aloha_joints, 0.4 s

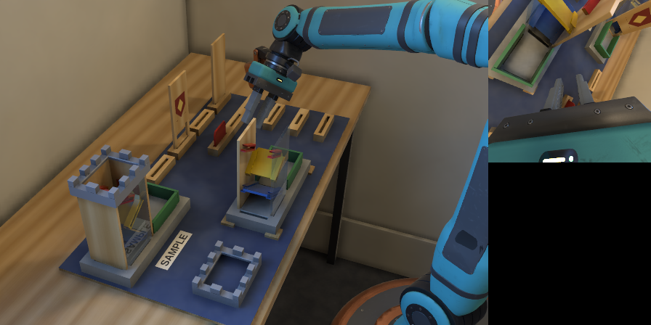R joints 27 -8 117 38 78 -2, 552 -100 154, 21 56 -80, 51 63 58, 26. Camera 120 890 842, 33 -73 -60, -91 -42 0
[0.469, -0.138, 2.049, 0.655, 1.360, -0.033, 0.24]

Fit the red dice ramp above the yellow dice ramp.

[0.381, -0.109, 1.995, 0.445, 1.187, 0.370, 0.24]
